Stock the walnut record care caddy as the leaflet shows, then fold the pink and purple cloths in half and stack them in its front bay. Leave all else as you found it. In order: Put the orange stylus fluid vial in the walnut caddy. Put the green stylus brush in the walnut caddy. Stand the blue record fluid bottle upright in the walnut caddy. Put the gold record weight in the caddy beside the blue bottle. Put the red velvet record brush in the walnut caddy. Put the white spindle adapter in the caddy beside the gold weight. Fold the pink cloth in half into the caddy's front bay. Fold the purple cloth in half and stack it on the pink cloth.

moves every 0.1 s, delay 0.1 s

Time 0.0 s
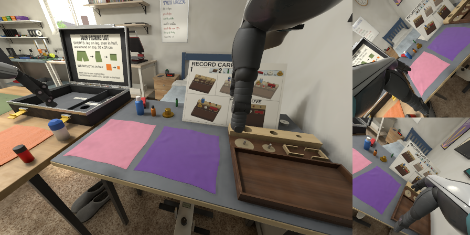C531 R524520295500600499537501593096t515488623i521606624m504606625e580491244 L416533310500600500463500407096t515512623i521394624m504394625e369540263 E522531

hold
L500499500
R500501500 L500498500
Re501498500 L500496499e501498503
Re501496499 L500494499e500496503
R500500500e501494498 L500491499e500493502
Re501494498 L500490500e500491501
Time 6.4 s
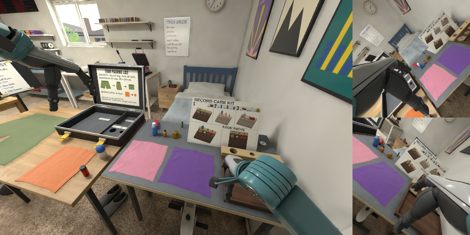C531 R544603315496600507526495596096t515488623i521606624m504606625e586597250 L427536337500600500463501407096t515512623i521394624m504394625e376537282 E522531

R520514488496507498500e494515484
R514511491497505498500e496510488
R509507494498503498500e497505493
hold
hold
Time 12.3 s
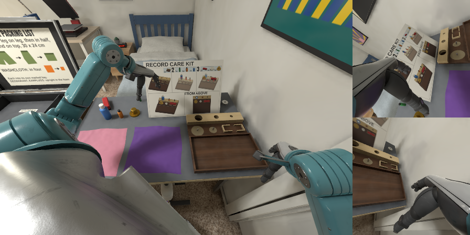C548 R577603291500600500564500577096t515488623i521606624m504606625e584598218 L471586367500600500436500423096t515512623i521394624m504394625e409580313 E540548

hold
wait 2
L490503501500497500500t500496501i500505501m500505500
L478507503500495500500t500490501i500510501m500511500
L464511505500492500500t500489501i500512501m500512500
L454514507500488500500t500487500i500512500m500512500
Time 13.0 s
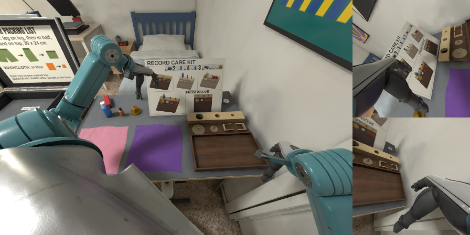C548 R577603291500600500564500577096t515488623i521606624m504606625e584598218 L467587367500600500439500421093t515507624i521400625m504399625e408581311 E540549

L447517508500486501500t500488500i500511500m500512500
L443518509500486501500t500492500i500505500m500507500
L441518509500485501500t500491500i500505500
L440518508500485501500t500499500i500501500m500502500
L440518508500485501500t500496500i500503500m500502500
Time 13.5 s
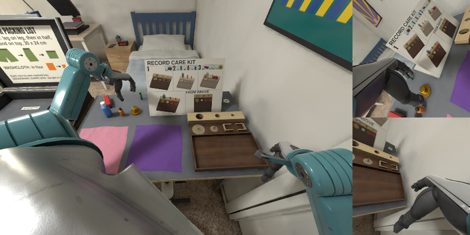C548 R577603291500600500564500577096t515488623i521606624m504606625e584598218 L439596372501600500459500409062t515491624i521414626m504414625e404588297 E540549

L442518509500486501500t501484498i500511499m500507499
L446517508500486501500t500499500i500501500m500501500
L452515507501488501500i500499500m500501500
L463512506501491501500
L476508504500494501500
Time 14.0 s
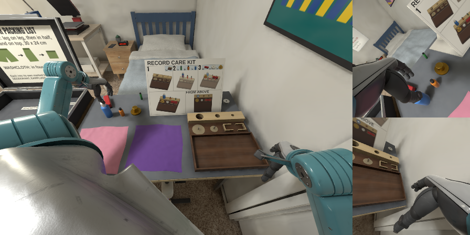C548 R577603291500600500564500577096t515488623i521606624m504606625e584598218 L408606376500600500485500401054t515487624i521418625m504418625e402590289 E540549

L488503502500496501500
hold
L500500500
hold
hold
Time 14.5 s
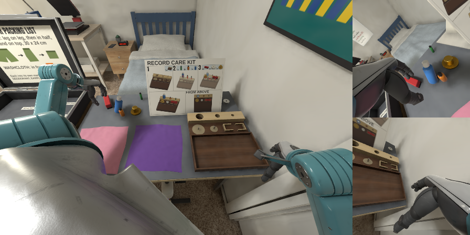C548 R577603291500600500564500577096t515488623i521606624m504606625e584598218 L403607377500600500489500401055t515488624i521418625m504418625e402590289 E540549

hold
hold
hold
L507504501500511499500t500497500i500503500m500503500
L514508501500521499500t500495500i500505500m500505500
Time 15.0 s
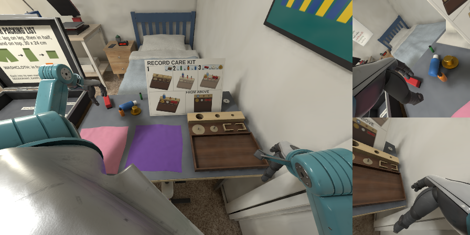C548 R577603291500600500564500577096t515488623i521606624m504606625e584598218 L403607377500600500488500401055t515488624i521418625m504418625e402590289 E540549

L518510500500526500500t500495500i500505500m500505500
L519511500500528500500t500496500i500505500m500505500
L519511500500529500500t500496500i500504500m500504500
L519511501500529500500t500493499i500505499m500502500
L519511500500529499500t500499500i500501500m500501500
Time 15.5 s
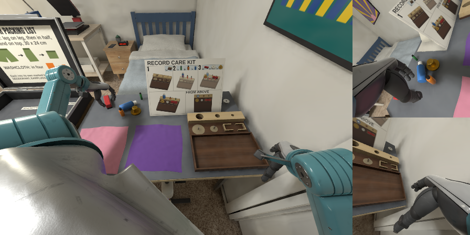C548 R577603291500600500564500577096t515488623i521606624m504606625e584598218 L412612377500600500446500416042t515482625i521425625m504425625e401588292 E540549

L519511500500529499500t500495500i500504500m500502500
L518510500500527500500t500501500i500499500m500501500
L515508501500522500500i500499500
L508505501500513500500
L503502500
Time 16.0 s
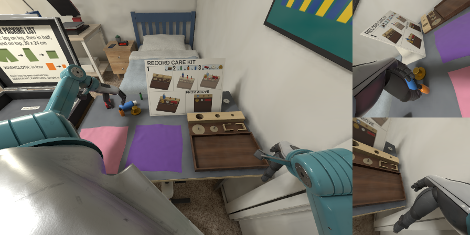C548 R577603291500600500564500577096t515488623i521606624m504606625e584598218 L422618377500600500413500451037t515479624i521427625m504427625e401584299 E540549

hold
hold
hold
L499507500
L499514500t500498500i500502500m500502500
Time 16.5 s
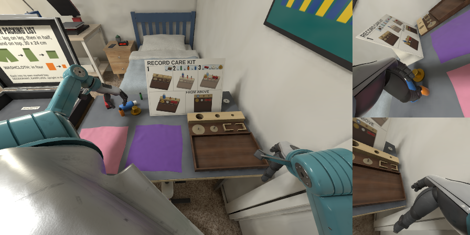C548 R577603291500600500564500577096t515488623i521606624m504606625e584598218 L422618377500600500411500455038t515480624i521427625m504427625e401583300 E540549

L499518500i500501500m500501500
L499519500t500494500i500504500m500502500
L499517500t500496500i500504500m500504500
L500514500t500499500i500501500m500501500
L500508500t500495499i500504499m500502499
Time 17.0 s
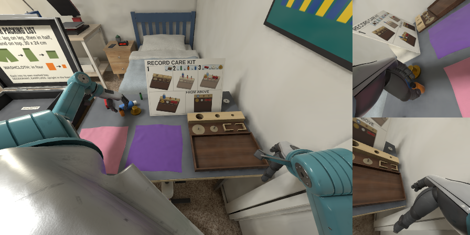C548 R577603291500600500564500577096t515488623i521606624m504606625e584598218 L422627377500600500411500455031t515475624i521430625m504429625e403586299 E540549

Lt499500500i500501500m499500500
Lt500496500i500503500m500502500
L500500500t500501501i500500501m500501501
Lt500497500i500504500m500504500
Lt500496500i500505500m500505500
Li500505500m500505500
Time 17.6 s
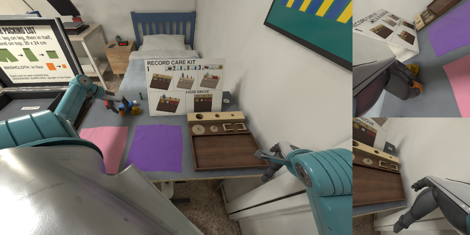C548 R577603291500600500564500577096t515488623i521606624m504606625e584598218 L422629377500600500411500455023t515472624i521435625m504433625e403586299 E540549

Lt500496500i500505500m500505500
Lt500501500i500505500m500499500
Lt500496499i500502499m500501499
Lt501490497i500504498m500502499
Lm500503499
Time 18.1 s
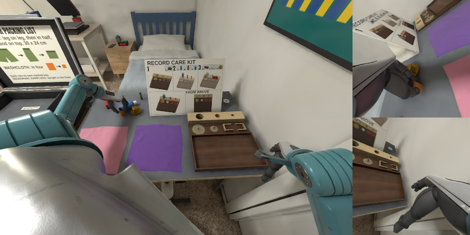C548 R577603291500600500564500577096t515488623i521606624m504606625e584598218 L422629377500600500411500455019t515471625i521439626m504436625e403586299 E540549

hold
Li499505499m500504499
hold
hold
L502490500501498499500
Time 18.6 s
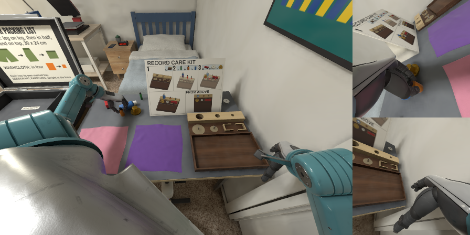C548 R577603291500600500564500577096t515488623i521606624m504606625e584598218 L422629377500600500411500455016t516469624i521439625m504436625e403586299 E540549

L506479500501497499500
L519472498500496500500
L533472497499495500500
L547479497500494500500
L556487497500493500500t500491498i500506498
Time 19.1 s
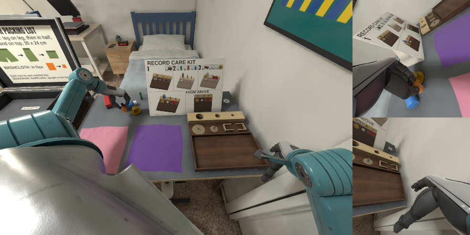C548 R577603291500600500564500577096t515488623i521606624m504606625e584598218 L432617376500600500414500448016t516469624i521439625m504436625e404587298 E540549

L560493496500493499500t500489497i500507497m501505498e516512505
L561496496500493499500i500508497e519512508
L561497496500493499500t501488497m501506498e521510511
L561497496500493499500e523509514
L561497497500493499500e527509516
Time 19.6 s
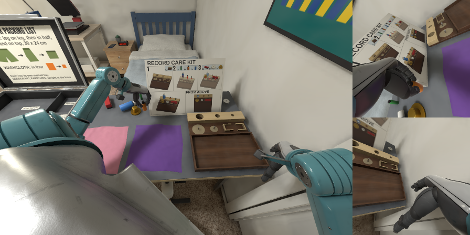C548 R577603291500600500564500577096t515488623i521606624m504606625e584598218 L461615375500600500421500439016t515469624i521440625m504436625e411592302 E540549

L561497497500493499500e531509517
L561497496500493499500e536509517
L560497495500493500500e541509516
L561497496500493500500
L561497497501493499500
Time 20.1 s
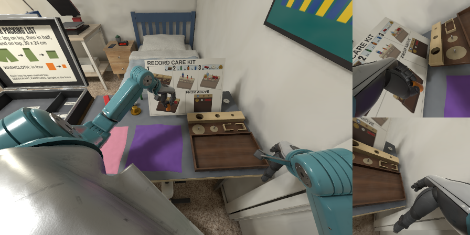C548 R577603291500600500564500577096t515488623i521606624m504606625e584598218 L493613373500600500430500429016t515469624i521440625m504437625e429596311 E540549

L561496496501493499500
L560496496500493500500
L560497496500493500500
L561497496501493499500
L560498496501493499500
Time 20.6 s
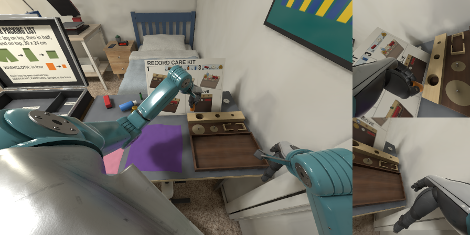C548 R577603291500600500564500577096t515488623i521606624m504606625e584598218 L525611371500600500440500420016t515469624i521440625m504437625e456596317 E540549

L558500496500493499500
L552505496500494500500e538483503
L544510497500495500500e525481508
L528515499501496499500e514488505
L514517500500497499500e505496502
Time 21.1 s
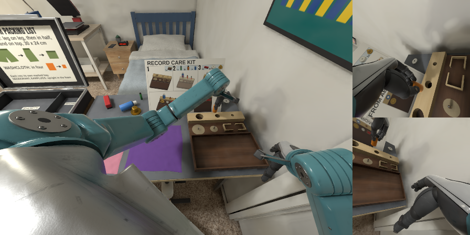C548 R577603291500600500564500577096t515488623i521606624m504606625e584598218 L554612369500600500450500414016t515469624i521440625m504437625e479589319 E540549

L504512500e499500501
hold
hold
hold
hold
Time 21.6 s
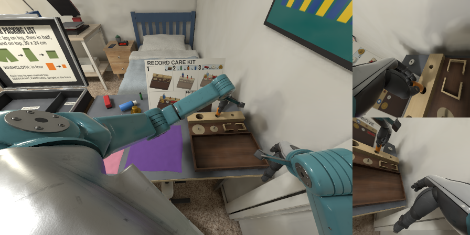C548 R577603291500600500564500577096t515488623i521606624m504606625e584598218 L558617369501600500452501412016t515469624i521440625m504437625e480587319 E540549

hold
L501501499501500502500
L501503499501500503500
L501504499
L500505499
L500505499
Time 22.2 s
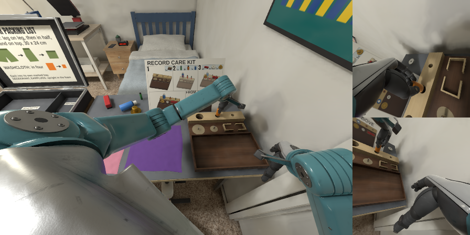C548 R577603291500600500564500577096t515488623i521606624m504606625e584598218 L558618369498600501452500412016t515469624i521440625m504437625e481587319 E540549

L500506500i499506498
L500506500
L500505500
L500505500
L500505500
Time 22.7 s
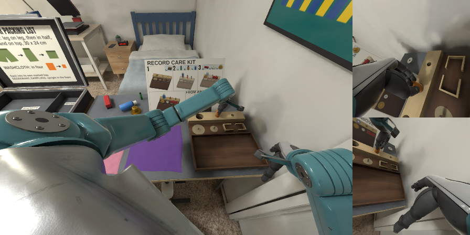C548 R577603291500600500564500577096t515488623i521606624m504606625e584598218 L558621368498600501452500412016t515469624i521440625m504437625e481588318 E540549

L500506500
L500505500
L500505500
L500505500
L500506500
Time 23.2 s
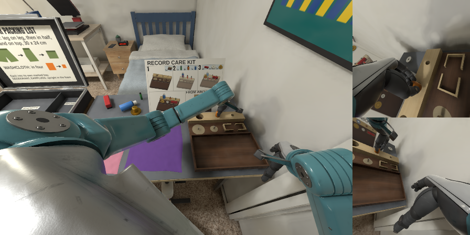C548 R577603291500600500564500577096t515488623i521606624m504606625e584598218 L558624368498600501452500412016t515469624i521440625m504437625e481589318 E540549

L500505500
L500503500
hold
hold
Lt501491497i500504499m500505498
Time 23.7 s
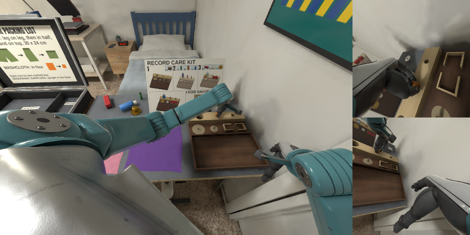C548 R577603291500600500564500577096t515488623i521606624m504606625e584598218 L558626369498600501452500412016t515469624i521440625m504437625e481589317 E540549

Lt500497499i500501499m500502499
Lt500501500i500499500m500499500
Lt500501500i500499500m500498500
Lt500502500i500498500m500498500
Lt500502500i500498500m500498500
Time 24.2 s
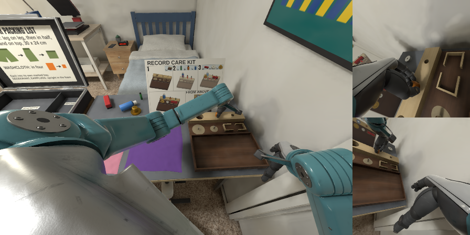C548 R577603291500600500564500577096t515488623i521606624m504606625e584598218 L558626368498600501452500412019t516471624i521438625m504435625e481589317 E540549

Lt500505500i500494500m500495500
Lt500505500i500493500
hold
hold
hold
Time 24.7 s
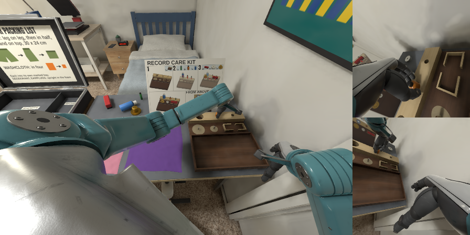C548 R577603291500600500564500577096t515488623i521606624m504606625e584598218 L558626369498600501452500412031t515476624i521430625m504430625e481589317 E540549

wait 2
L500490500500498500500
L499479500500497500500t500499500m500501500
L494472500500496500500t500496499i500501500
L485472500500496500500t500499500
L469482501500495500500t500498500m500501500
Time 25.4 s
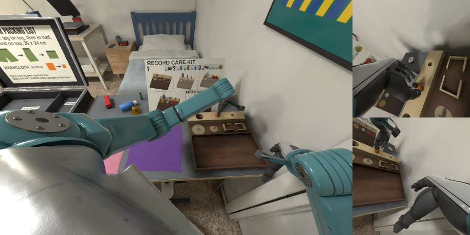C548 R577603291500600500564500577096t515488623i521606624m504606625e584598218 L556617368498600501456500410029t515474624i521431625m504430625e480588319 E540549

L454494502500493500500t500502501
L444501502499492500500
L439502502499492501500t500501500e451512500
L437503502500492501500m500499500e448509499
L437503502500492500500
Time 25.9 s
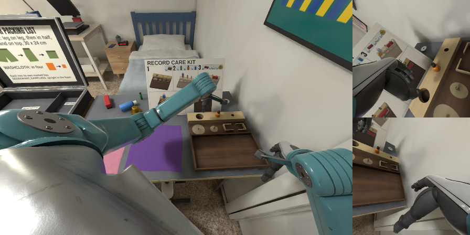C548 R577603291500600500564500577096t515488623i521606624m504606625e584598218 L533614369499600501466500406030t515476625i521431625m504431625e463594319 E540549

L437503501499492500500
L437503501499492501500
L437503502499492501500
L437503502500492500500
L437502502500492500500
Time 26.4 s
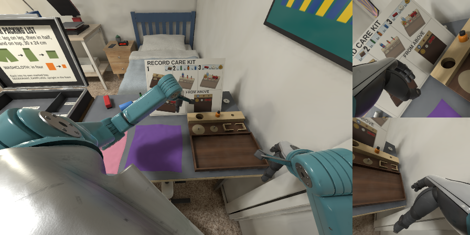C548 R577603291500600500564500577096t515488623i521606624m504606625e584598218 L500615370499600500480500402030t515475624i521431625m504430625e435596315 E540549

L438502502500492500500
L438502502499492501500
L438503502499492501500
L439503507500492500500
L443503515500492500500
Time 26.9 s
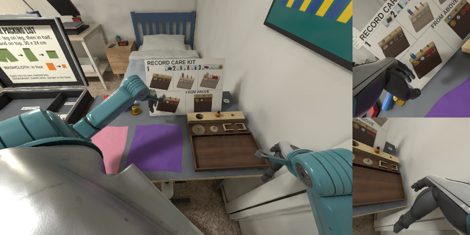C548 R577603291500600500564500577096t515488623i521606624m504606625e584598218 L467617371499600500495500400030t515475624i521431625m504430625e411591302 E540549

L454503531500492501500
L468503545500492501500
L482503556500492500500
L492503560500492500500
L496502558501493501500
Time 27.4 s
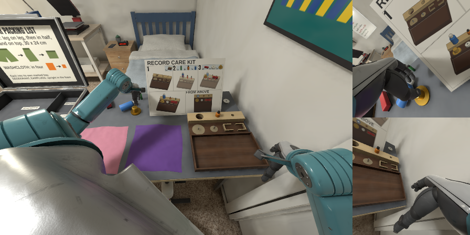C548 R577603291500600500564500577096t515488623i521606624m504606625e584598218 L445618389500600499509499400030t515475624i521431625m504430625e408587305 E540549

L498501552501493501500
L499500540501495500500
L500500527501497500500
L501500513
L501500505
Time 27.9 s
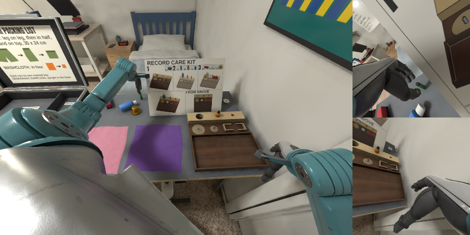C548 R577603291500600500564500577096t515488623i521606624m504606625e584598218 L443619413500600499520499402030t515475624i521431625m504430625e422581322 E540549

hold
hold
hold
L501506500501499500500
L501513501t500498500i500501500m500503500
L501518501t500496500i500503501m500505500
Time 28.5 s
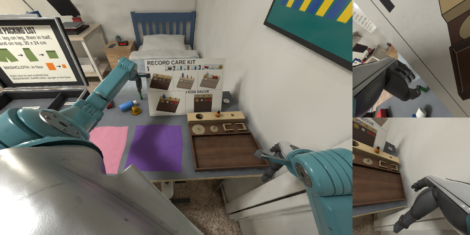C548 R577603291500600500564500577096t515488623i521606624m504606625e584598218 L444621414500600500520500402030t515475624i521431625m504430625e423582322 E540549

L500517501t500496500m500505500
L500516500t500496500i500504500m500504500
L501513500t500499500m500501500
L501508501t500495499i500505499m500502499
L500502501501500500500t500501500i500501500m500501500
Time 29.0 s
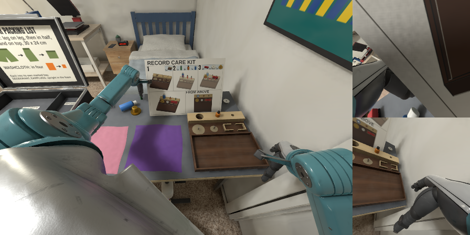C548 R577603291500600500564500577096t515488623i521606624m504606625e584598218 L444629414500600500520500402020t516471624i521436625m504436625e424584321 E540549

Lt500497499i500502499m500502499
Lt499500500i500501500m500501500
Lt500497500i500503500m500504500
Lt500498501
Lt500497501i500503501m500504501
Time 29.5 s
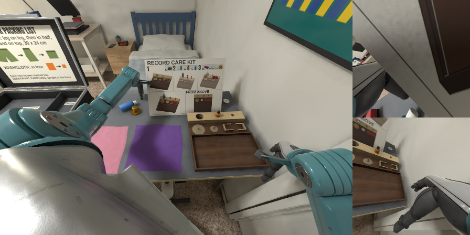C548 R577603291500600500564500577096t515488623i521606624m504606625e584598218 L444629414500600501520501402015t515468624i521439625m504439625e424584321 E540549

Lt500497500i500504500m500504500
Lt500495500i500505500m500505500
Lt499500500i500506500m500500499
Li500505500
Lt500497499i500502499m500502499
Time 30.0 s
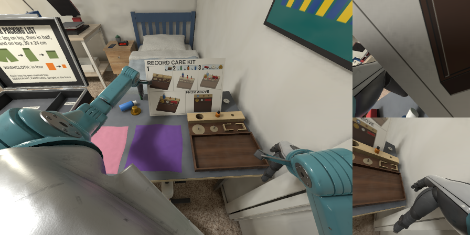C548 R577603291500600500564500577096t515488623i521606624m504606625e584598218 L444629414500600501520501402007t515466625i521446626m504442626e424584321 E540549

Lt501492498i500502498m500504499
Lt501488497i499503498m500506499
Lt501487496i499505498m500507498
Lt499491497i500503499
Lt499494498i500501500
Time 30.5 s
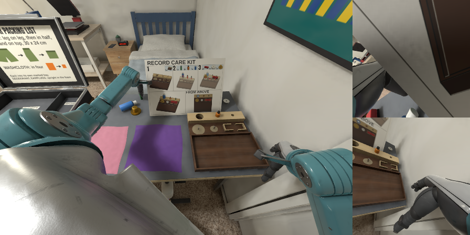C548 R577603291500600500564500577096t515488623i521606624m504606625e584598218 L444629414500600501520501402002t517462624i520449624m504442626e424584321 E540549

Lm501507497
Lt498495498
hold
hold
L500490498500502500500
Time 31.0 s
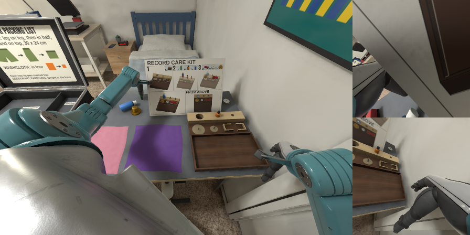C548 R577603291500600500564500577096t515488623i521606624m504606625e584598218 L444629414500600501520501402002t516463624i521450624m504442626e424584321 E540549

L500479493500504500500
L500471479500507499500
L502471463499509499500
L503478449499510500500t498492498i500501499
L505487441499511500500t498491497i500502499m501507496
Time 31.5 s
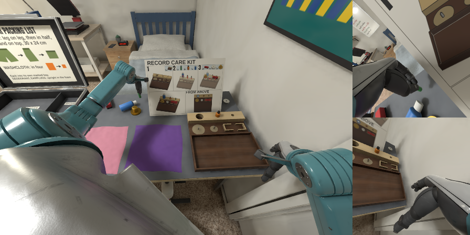C548 R577603291500600500564500577096t515488623i521606624m504606625e584598218 L444618406500600501511501401002t516463624i521450624m504442626e415583316 E540549

L513493439499512500500t498490497m501508496
L524494443499512500500i500502499
L538495454499511500500
L550496467499511500500
L559496480499511500500
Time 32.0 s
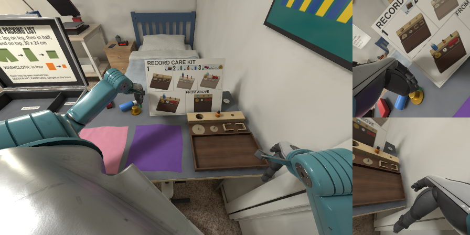C548 R577603291500600500564500577096t515488623i521606624m504606625e584598218 L457613375500600502489502401001t516462624i521451623m504442626e406587302 E540549

L563495489499511500500
L564495495499512499500
L564496498499512499500
L564496499499511499500
L564495499500511499500
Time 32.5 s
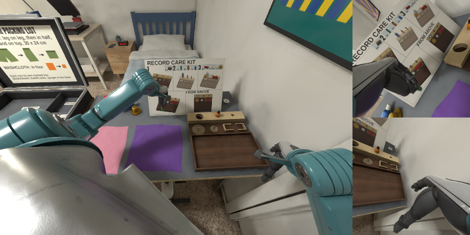C548 R577603291500600500564500577096t515488623i521606624m504606625e584598218 L487611371500600501470500405001t516462624i521451623m504442626e420589314 E540549

L564495499500512499500
L564496498500512499500
L564496499500511499500
L564496499500511499500
L564496499500512499500t497491497i500501500m500509496
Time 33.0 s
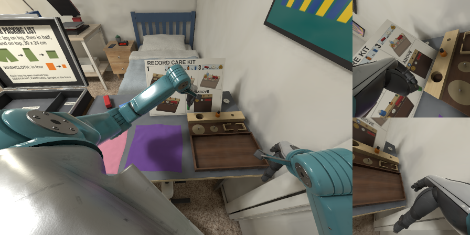C548 R577603291500600500564500577096t515488623i521606624m504606625e584598218 L524609370500600500450500414001t516462624i521451623m504442626e453590324 E540549

L563496499500512499500
L563496499500511499500
L563496499501511499500
L563498498501511499500i500503499
L561503498500511499500
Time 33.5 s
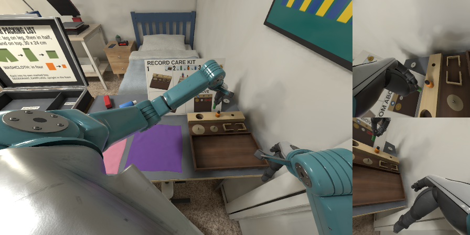C548 R577603291500600500564500577096t515488623i521606624m504606625e584598218 L558606370500600500433500426001t516462624i521450624m503442626e480580325 E540549

L553514499500508499500
L542523500500505499500
L525526500
L510523500
L502515500
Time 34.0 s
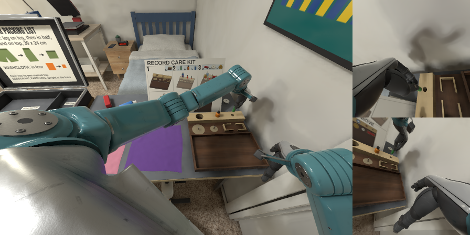C548 R577603291500600500564500577096t515488623i521606624m504606625e584598218 L579615369500600499425499434001t516462624i521451624m503442626e497572320 E540549

Lt496493497i499501499m501508496
L500502500t497495498i499499500
L499501500
hold
Lm501507497
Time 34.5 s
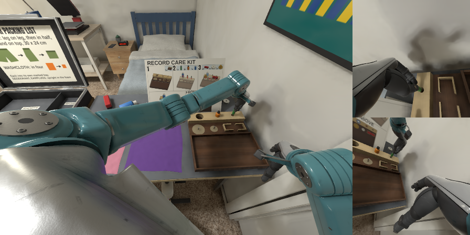C548 R577603291500600500564500577096t515488623i521606624m504606625e584598218 L579617369500600499425500433002t515464624i520450623m504443626e497573320 E540549

L500501500501500500500
L501502499501500499500
L501503499501500499500
L500504500
L500505500
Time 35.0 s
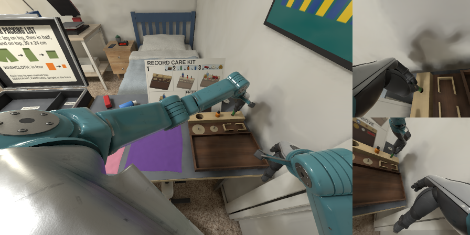C548 R577603291500600500564500577096t515488623i521606624m504606625e584598218 L580618369501600501425502433002t515464624i520450623m504442626e496574320 E540549

L500506500
L500506500
L500505500
L500505500i500501500
L500505500
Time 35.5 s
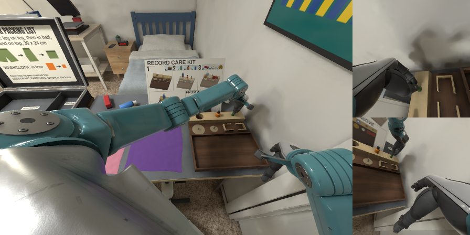C548 R577603291500600500564500577096t515488623i521606624m504606625e584598218 L580621369501600501425502433002t515464624i520450623m504442626e496575319 E540549

L500505500
L500505500
L500505500
L500505500
L500505500
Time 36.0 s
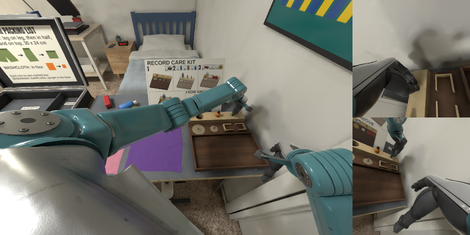C548 R577603291500600500564500577096t515488623i521606624m504606625e584598218 L580624369501600501425501433002t515464624i520451624m504442626e497575318 E540549

L500505500
L500504500
hold
hold
hold
